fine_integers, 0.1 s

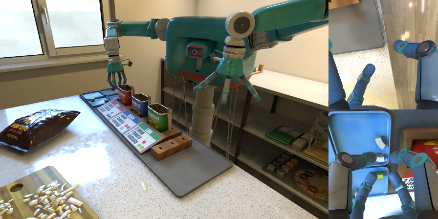R 351 -323 88, 3 15 -99, 83 55 11, 30, tips 0 -22 123, 22 0 123, 0 22 123, -22 0 123. L 391 300 209, 2 -4 -100, -92 -39 0, 40, tips 0 26 123, 95 0 110, 0 -26 123, -96 0 109. Base. Camera 976 567 449, -68 -60 -42, -67 74 2
35145,-32336,8794,-14515,-27209,-2280,2981,0,-2161,12333,2175,0,12325,0,2160,12280,-2169,0,12318,39099,29962,20902,25986,-17232,542,3954,0,2644,12297,9510,0,10961,0,-2650,12310,-9593,0,10867,0,0,0

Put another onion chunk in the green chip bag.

35190,-32313,8278,-14837,-27070,-2364,2990,0,-2127,12332,2154,0,12320,0,2139,12275,-2095,0,12312,39116,29966,20869,25981,-17227,521,3964,0,2654,12296,9675,0,10803,0,-2661,12305,-9606,0,10927,-4,-1,-3
